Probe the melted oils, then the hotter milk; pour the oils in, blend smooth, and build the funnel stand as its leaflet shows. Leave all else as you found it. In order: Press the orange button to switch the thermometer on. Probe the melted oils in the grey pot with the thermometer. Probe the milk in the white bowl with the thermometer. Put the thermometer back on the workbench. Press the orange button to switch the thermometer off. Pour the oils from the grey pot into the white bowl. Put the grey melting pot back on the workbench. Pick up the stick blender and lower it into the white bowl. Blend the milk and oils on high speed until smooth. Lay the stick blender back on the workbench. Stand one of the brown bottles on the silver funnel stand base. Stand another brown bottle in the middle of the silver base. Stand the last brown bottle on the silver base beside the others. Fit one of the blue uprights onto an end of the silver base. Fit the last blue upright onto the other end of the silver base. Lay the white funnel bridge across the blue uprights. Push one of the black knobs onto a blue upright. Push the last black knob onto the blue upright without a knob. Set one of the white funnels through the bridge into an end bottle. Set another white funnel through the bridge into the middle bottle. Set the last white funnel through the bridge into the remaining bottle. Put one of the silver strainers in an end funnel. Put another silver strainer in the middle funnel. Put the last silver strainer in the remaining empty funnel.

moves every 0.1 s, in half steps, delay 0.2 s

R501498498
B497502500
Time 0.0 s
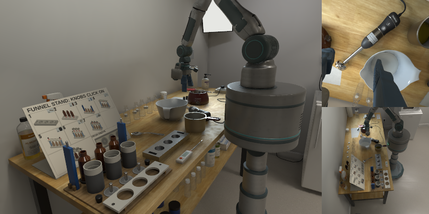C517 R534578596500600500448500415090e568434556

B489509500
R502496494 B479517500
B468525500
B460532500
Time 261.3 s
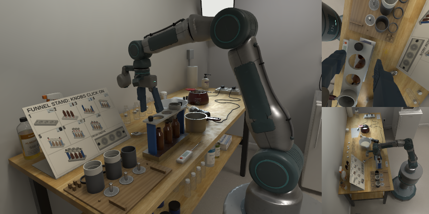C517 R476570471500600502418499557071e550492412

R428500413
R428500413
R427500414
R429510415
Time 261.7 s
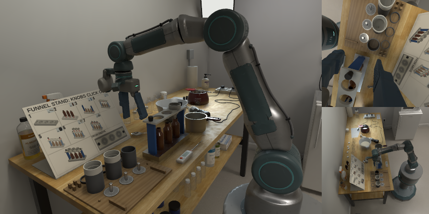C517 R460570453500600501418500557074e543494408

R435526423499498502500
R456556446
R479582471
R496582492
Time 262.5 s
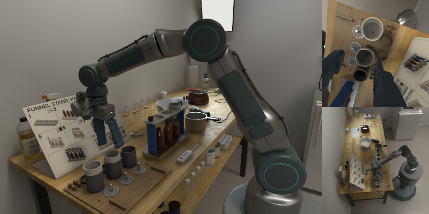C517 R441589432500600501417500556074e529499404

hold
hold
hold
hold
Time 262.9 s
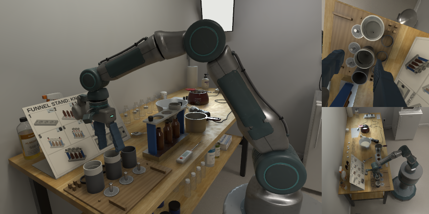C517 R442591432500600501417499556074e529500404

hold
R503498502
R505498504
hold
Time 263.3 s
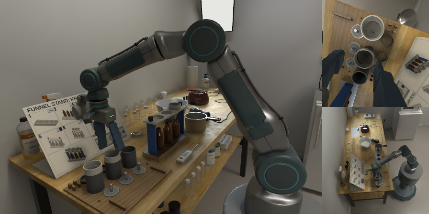C517 R442591432500600501417499556074e529500404

hold
hold
R503518500
R504538501500502500495
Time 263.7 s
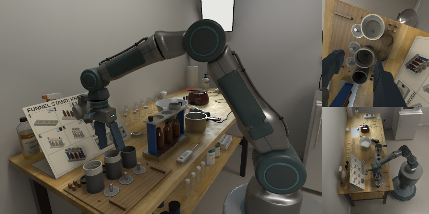C517 R442591432500600501417499556074e529499404

R507544500
R508532499
R507514498
hold
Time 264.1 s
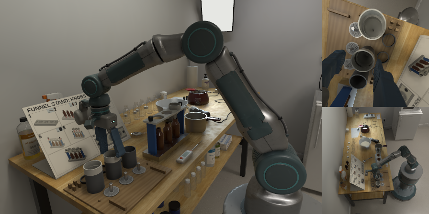C517 R442597433500600501418500557069e528500405

R503498500
R503498500500500500460
R503498500500500500460
R503498500500500500460
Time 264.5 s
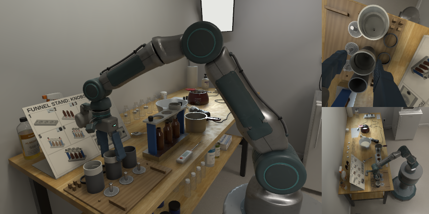C517 R443599432500600501418499557069e528500405

R503498500500500500490
R502498501500500500490
R502498501500500500490
hold
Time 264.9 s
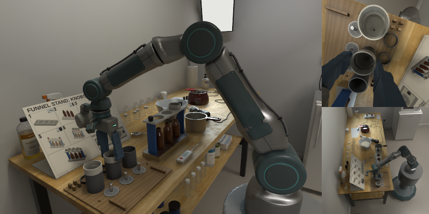C517 R443599432500600501418500557059e528501405

hold
hold
hold
hold
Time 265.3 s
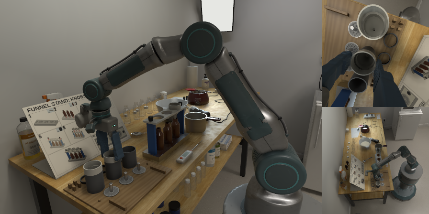C517 R443599432500600501418500557059e527501405

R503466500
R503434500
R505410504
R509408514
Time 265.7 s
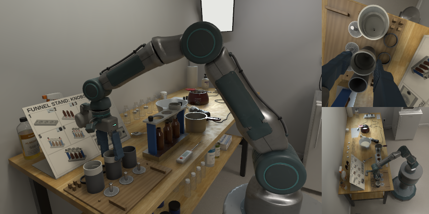C517 R443598432500600501418500557059e528500405

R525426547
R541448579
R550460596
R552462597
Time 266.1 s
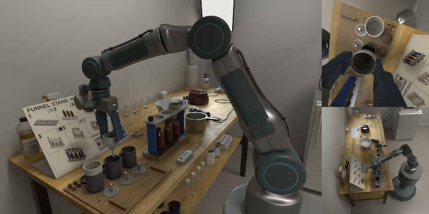C517 R445580436500600501418499557059e533497405

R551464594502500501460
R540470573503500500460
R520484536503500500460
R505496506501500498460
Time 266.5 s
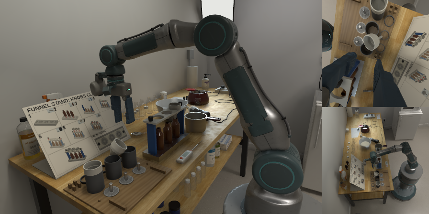C517 R455572456499600500418499557049e538496411

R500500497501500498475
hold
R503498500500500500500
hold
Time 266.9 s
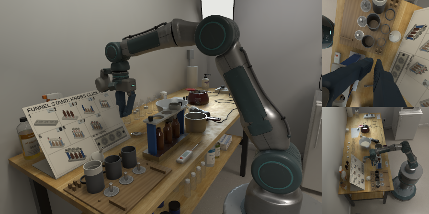C517 R457571461500600501418500557006e539496412

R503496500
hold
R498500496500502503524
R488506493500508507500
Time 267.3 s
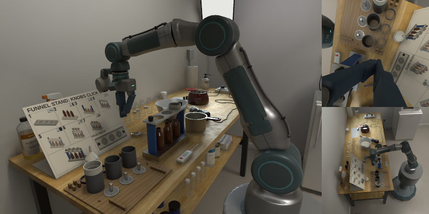C517 R458571461500600500418500557000e539496412

R476512492499514512540
R467516490498520516538
R461518488497522520532
R458516488495526524500
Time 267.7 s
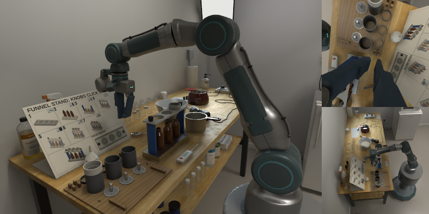C517 R455572460495600500421496561027e539496412

R458518488495528524520
R458516488495530524500
R460514490493530522500
R462510491493530522500
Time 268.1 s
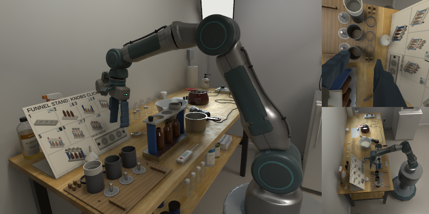C517 R446576458480598499435487575073e539496411

R465510493493528522500
R468508493491530521500
R470506497491530521500
R471506498491530521500
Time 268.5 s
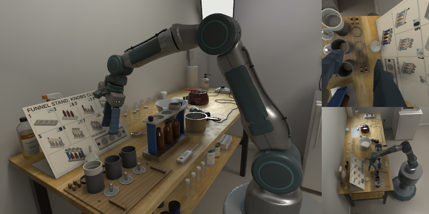C517 R437580456465594501455483588076e540496410

R473506499490530520500
R474506501489530522500
R476508502490528520500
R479506504490528520500
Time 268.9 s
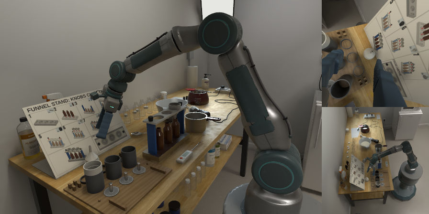C517 R430582456453588503478484596076e540495410

R480510503490528520500
R484514505490530520500
R486522509488530519500
R489536512488528519500
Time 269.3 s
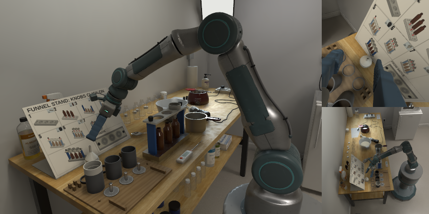C517 R425584457442581508501491600076e540495409

R494552511492524514500
R501564508497514508500
R506564505500506503500
R509556504501502498500
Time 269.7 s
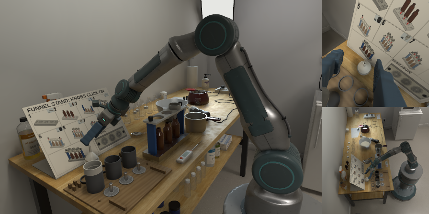C517 R422592459434574514522500598076e538497411

R510540503502502497500
R507522500
R504508498
hold
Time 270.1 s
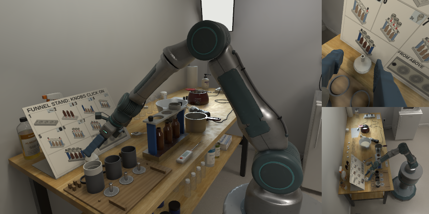C517 R423604460435574517525500597076e533499413

hold
R496512502
R489526502
R483532502
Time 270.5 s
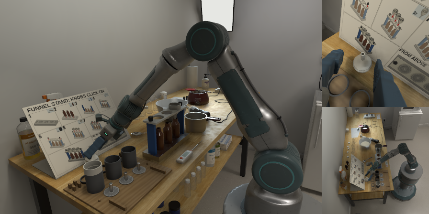C517 R423605460435574517525499597076e532500413

R483528502
R487526500
R491524498498500499493
R495518496
